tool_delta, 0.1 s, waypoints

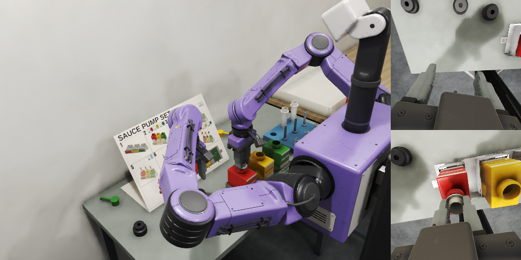R 112 781 986, 0 100 0, 74 -1 68, 26. L -60 705 820, 0 100 0, 87 0 48, 68. Base. Camera 925, -4 54 84, 100 7 0

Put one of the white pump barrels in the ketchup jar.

R500500506500500499496 L500500500500500499500 B500500500
